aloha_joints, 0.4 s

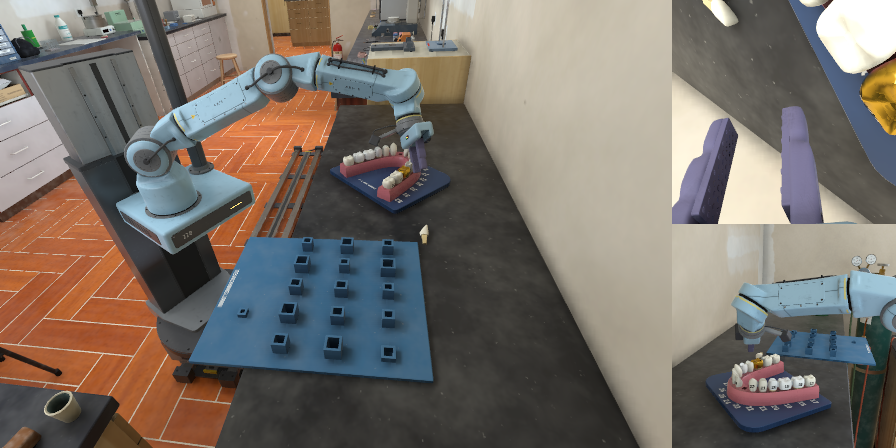R joints -49 63 -38 46 -26 77 -37, 710 324 91, 47 -42 -77, -59 50 -64, 30. Torso joints 452. Camera 1017 -368 491, -51 61 -61, 79 61 -6
[-0.848, 1.097, -0.667, 0.800, -0.461, 1.341, -0.645, 0.42, 0.452]

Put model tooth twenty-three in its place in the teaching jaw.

[-0.717, 1.108, -0.547, 0.778, -0.574, 1.341, -1.265, 0.42, 0.452]
